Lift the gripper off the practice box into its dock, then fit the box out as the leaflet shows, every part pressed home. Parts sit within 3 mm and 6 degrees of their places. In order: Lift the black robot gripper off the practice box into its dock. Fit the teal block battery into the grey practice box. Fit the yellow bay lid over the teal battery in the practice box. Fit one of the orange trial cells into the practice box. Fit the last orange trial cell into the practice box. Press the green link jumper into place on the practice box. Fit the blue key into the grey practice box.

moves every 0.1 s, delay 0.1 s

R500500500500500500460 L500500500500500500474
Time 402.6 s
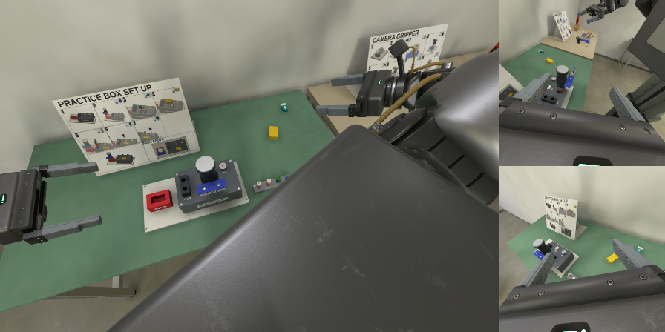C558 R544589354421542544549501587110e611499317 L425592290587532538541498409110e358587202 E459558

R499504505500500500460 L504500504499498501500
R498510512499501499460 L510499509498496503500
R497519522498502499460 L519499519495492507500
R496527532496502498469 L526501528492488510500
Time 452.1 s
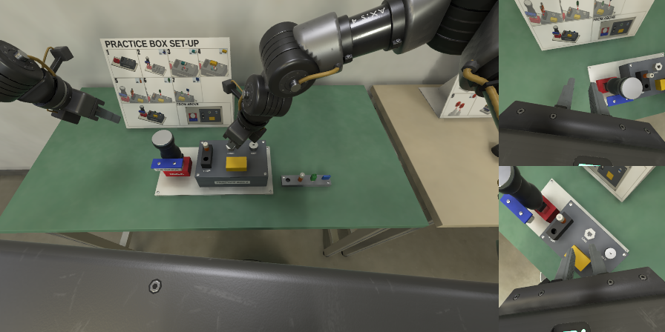C558 R492617338466591525559500581027e570525321 L406601347517589542593500462027e347540281 E505558

R565511487500514500500
R565515488499517500500e545504491
R564520487499519499500
R561524488499519499500
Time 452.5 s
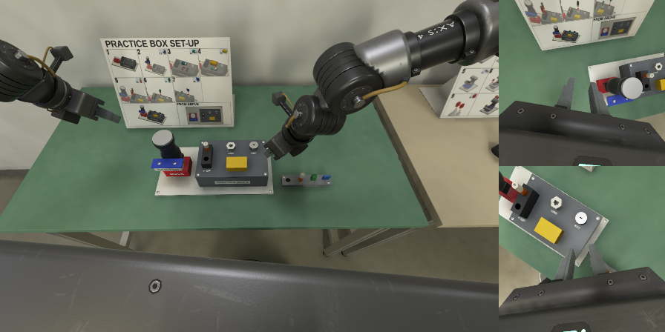C558 R515622334471591530573500569027e586527319 L406602348517589542593500462027e347540281 E505558

R553527488499516499500
R543528491500511500500
R530527493500507500500
R517522496
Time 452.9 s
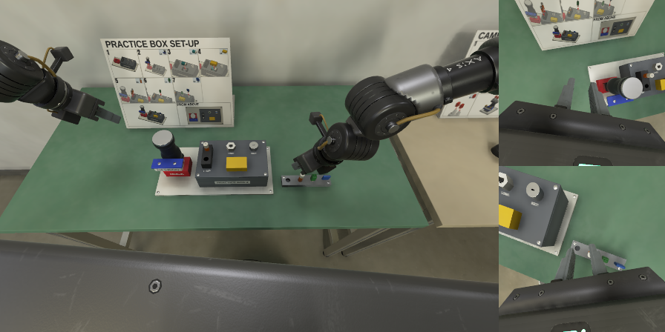C558 R536634329478591535585501552027e604537314 L406602348517589542593500462027e347540281 E505558

R506514499500501499500
R502509500
hold
hold
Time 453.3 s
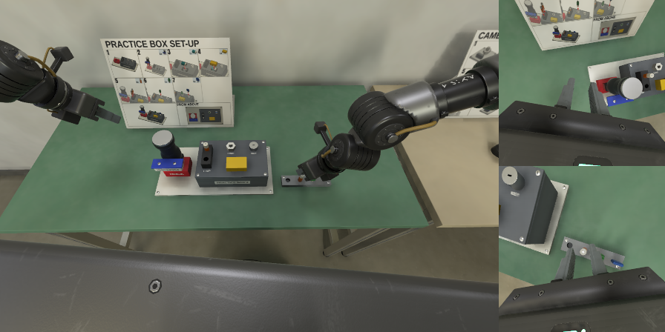C558 R538638328479591535586500551027e605541314 L406602347517589542593500462027e347540281 E505558

R500500500
hold
hold
R500508500
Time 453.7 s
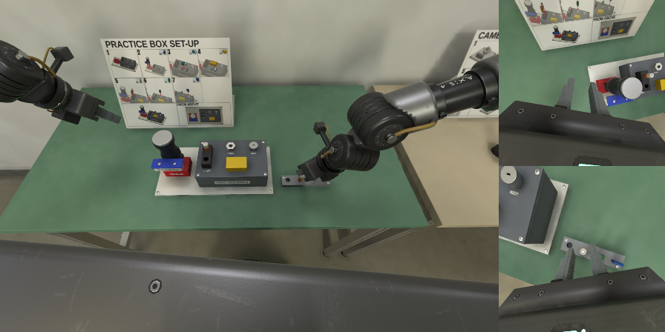C558 R538638329479591535586500551027e605541315 L406602348517589542593501462027e347540281 E505558

R500516499e500514501
R501521499e500518502
R501519500e501517501
R501515500e502514500
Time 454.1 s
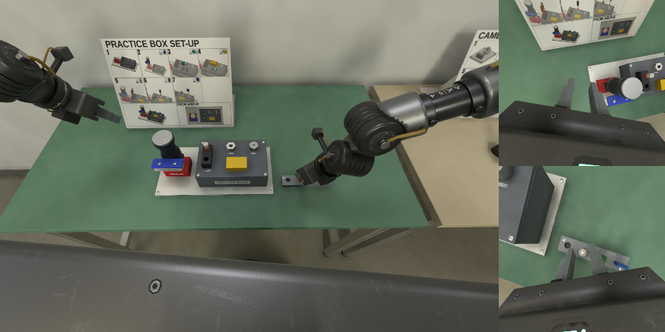C558 R538644328479591535586500551027e605546315 L406602347517589542593501462027e347540281 E505558

R500509500
R500505499
R500503499
R500501500
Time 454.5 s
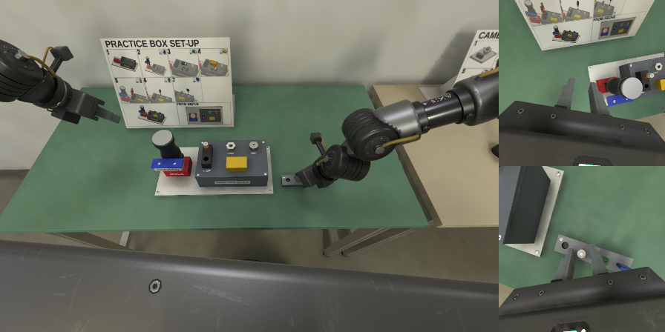C558 R538648328479591535586500551027e605550315 L406602348517589542593500462027e347540281 E505558

hold
R500500500500500500473
hold
hold
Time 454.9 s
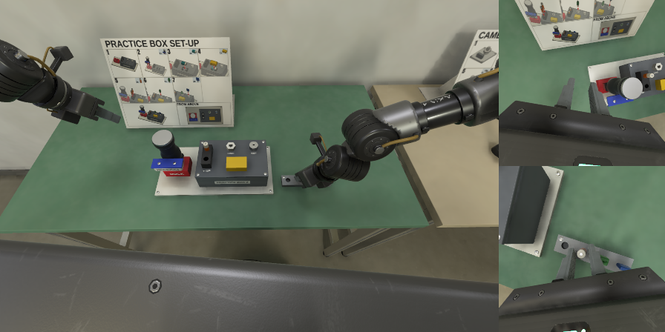C558 R538648328479591535586500551017e605550315 L406602348517589542593500462027e347540281 E505558

hold
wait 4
R500490500
R499480500
R491468501
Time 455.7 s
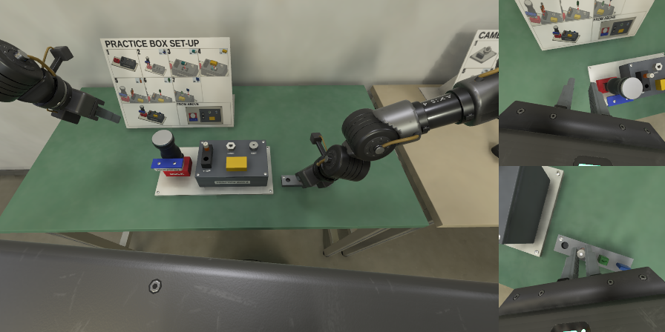C558 R538647328479591535586500551013e605549315 L406602347517589542593500462027e347540281 E505558

R481462502
R465461505e460457512
R453464507e446458513
R444468508
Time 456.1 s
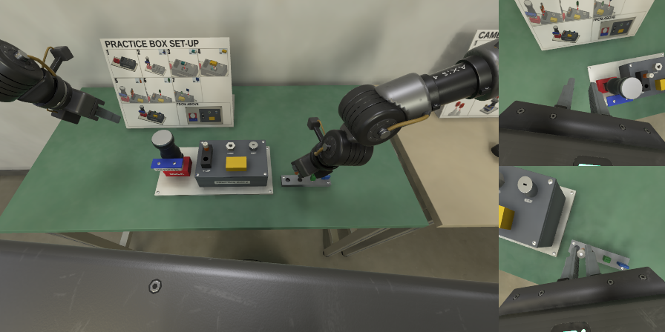C558 R531633329479591535586500551013e596536317 L406601348516589542593501462027e347540281 E505558

R442471507
R441471506
R443472504
R441476503e445481496
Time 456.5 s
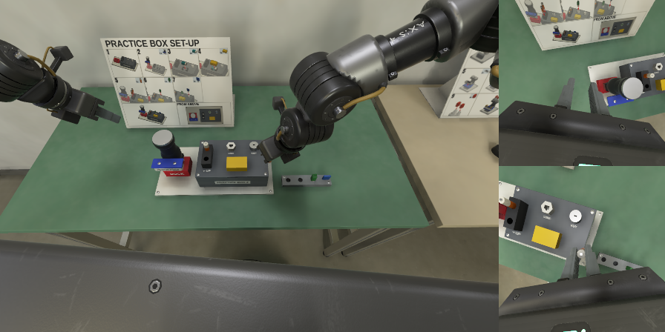C558 R505619333480591535586500551013e567521320 L406602347517589542593500462027e347540281 E505558

R438482502e442486494
R436491502
R437500502
R445509502
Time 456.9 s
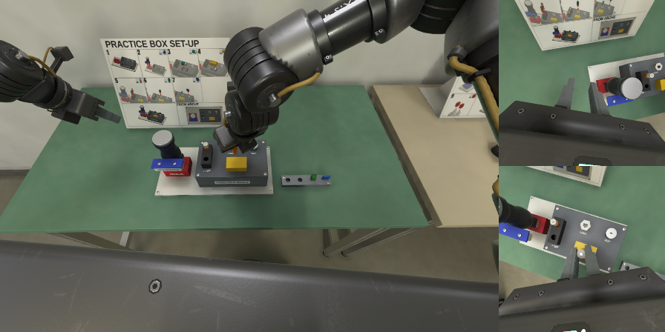C558 R483613334480591535586499551013e549518319 L406602348517589542593501462027e347540281 E505558

R456514502
R474516502
R488516501
R497512501
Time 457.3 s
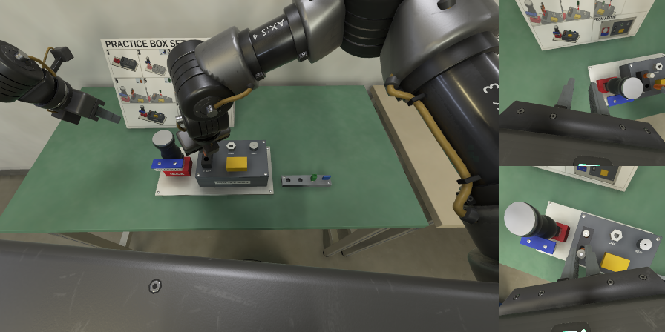C558 R464619334480591535586499551013e531526317 L406602348517589542593500462027e347540281 E505558

R501507501
R501503500
hold
hold
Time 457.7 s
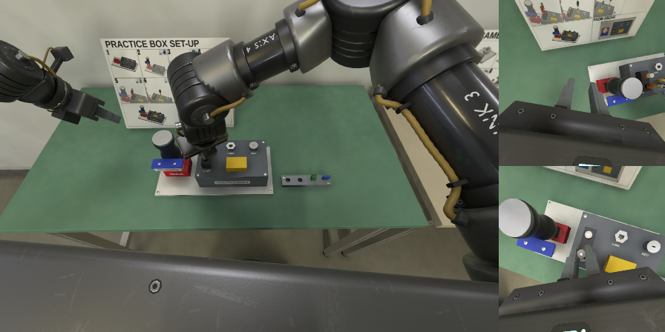C558 R464622334479591535586500551013e531527317 L406602347517589542593501462027e347540281 E505558

hold
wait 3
R500501500
R501503500
R501505500
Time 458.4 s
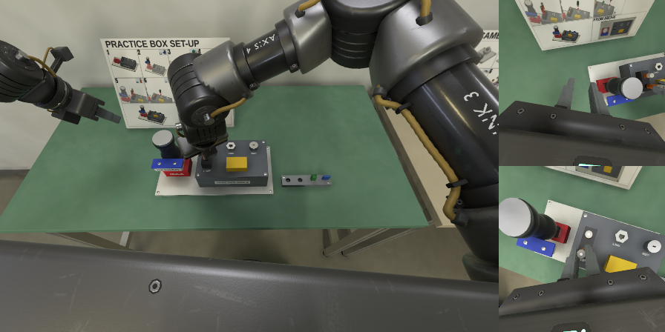C558 R464622335479591535586500551013e531528317 L406602348517589542593500462027e347540281 E505558

R501506500
hold
hold
hold
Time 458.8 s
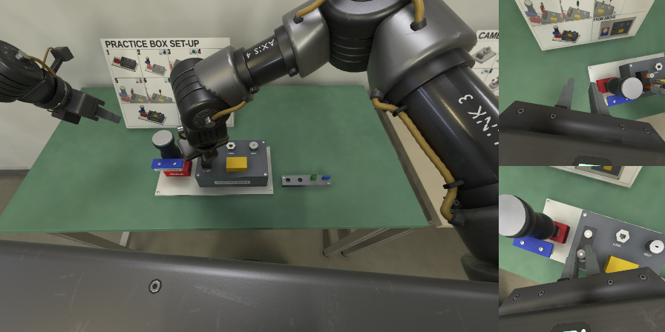C558 R464624335479591535586500551013e531529317 L406602347517589542593500462027e347540281 E505558

R500504499
R500508499
R500511500
R500511500
R500510500e504514504
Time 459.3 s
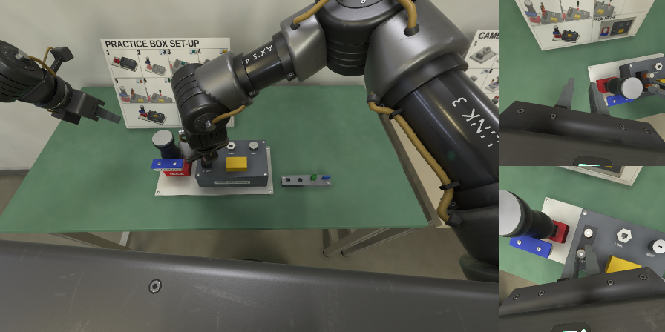C558 R464626334479591535586500551013e530531318 L406602348517589542593500462027e347540281 E505558

R501507500e504514504
Re503511503
R500503500
hold
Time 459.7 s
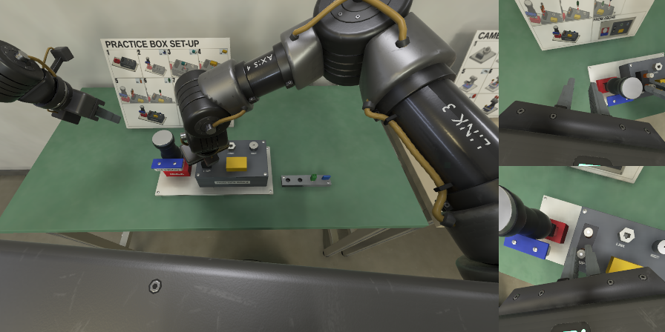C558 R464629335479591536586500551013e531536319 L406602348517589542593501462027e347540282 E505558

hold
R500500500500500500500
hold
hold
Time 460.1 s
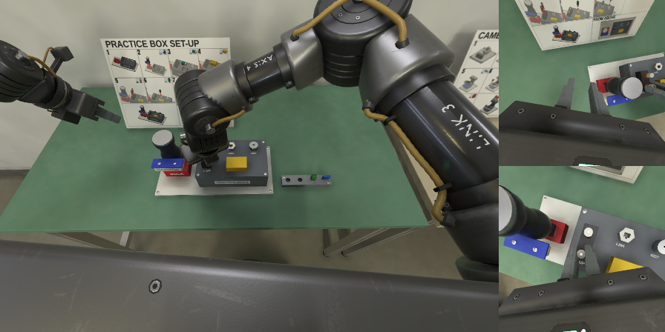C558 R464629334479591536586499551013e531536319 L406602348517589542593500462027e347540281 E505558

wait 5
R500500500500500500515
hold
hold
hold
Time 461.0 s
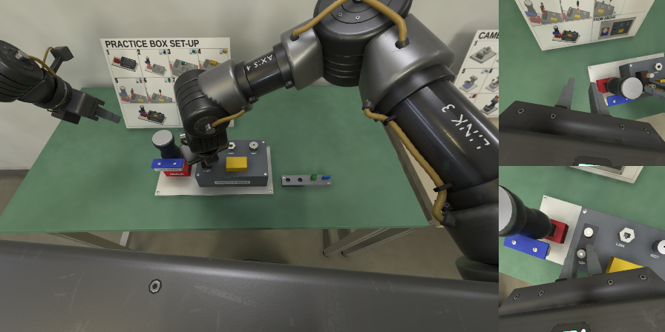C558 R464629334479591536586499551028e531536319 L406602348517589542593500462027e347540281 E505558

R501498500
R501491500
R502483500499500500500
R507476499
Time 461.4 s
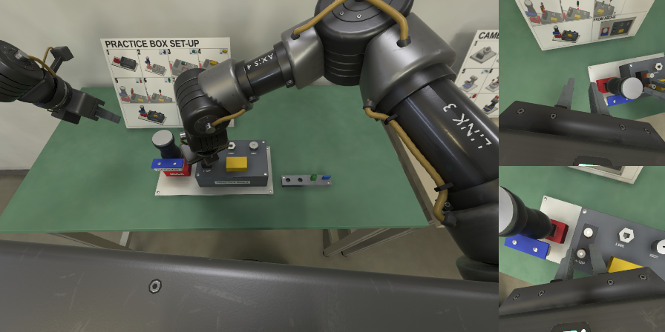C558 R464627334479591536586500551028e531535319 L406602347517589542593500462027e347540281 E505558

R516475498500501500500
R531479497500503500500
R547487496500504500500
R558495495500505500500
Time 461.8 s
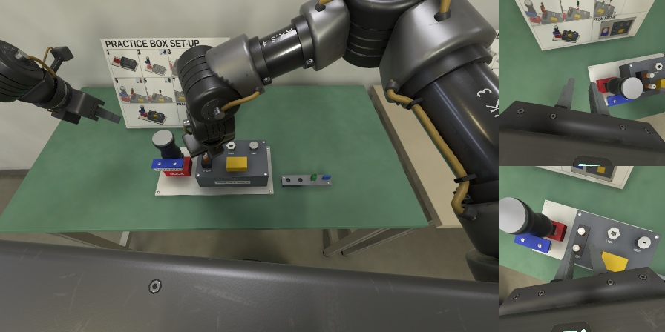C558 R470618334480591536587500550028e538528319 L406602348517589542593500462027e347540281 E505558

R564501495500505500500e550492505
R564505495500506500500
R564506495500507500500
R564509495500509500500
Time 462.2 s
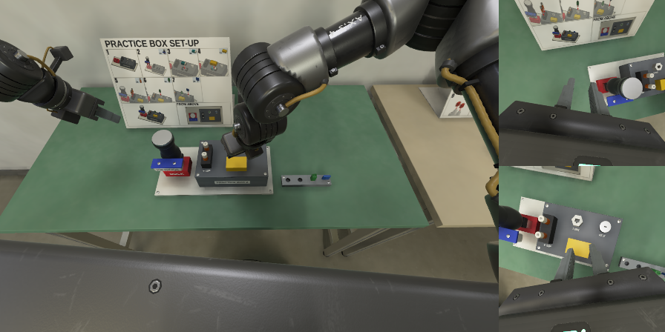C558 R494617332482591537590500543028e557524321 L406601347517589542593500462027e347540281 E505558

R564511496500511500500
R564513497499515500500e543505496
R563515498499518499500e537505495
R562520498500520499500e535509495
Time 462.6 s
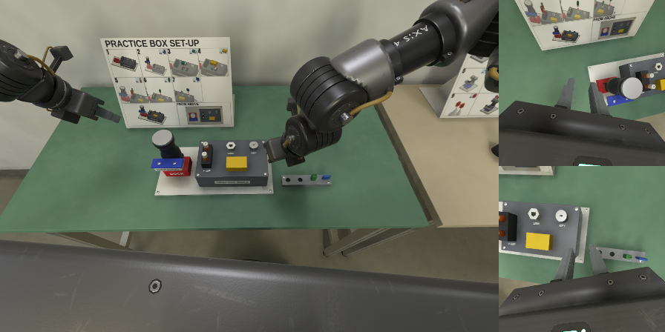C558 R523622330488591540597501526028e581527320 L406602348517589542593500462027e347540281 E505558

R558525498500519499500
R547527497499514499500
R536527497499508499500
R521523498500503500500
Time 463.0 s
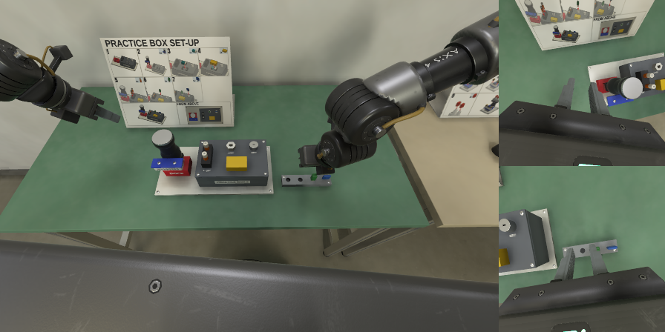C558 R543630329498591541600500505028e591532319 L406601348517589542593500462027e347540281 E505558

R510517499
R503511500500501500500
R501506500
hold
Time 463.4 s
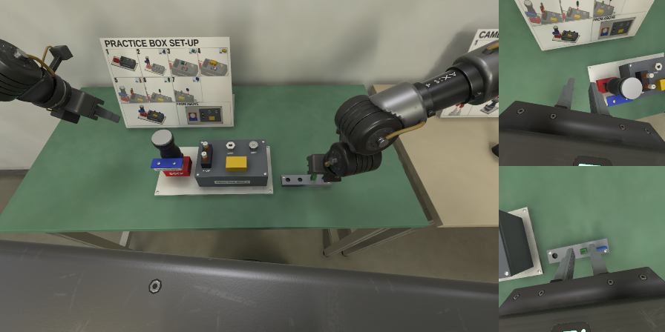C558 R548638329499591541600500501028e597540318 L406601348517589542593500462027e347540281 E505558

hold
hold
R500508499
R499516499500501500500
R500521499
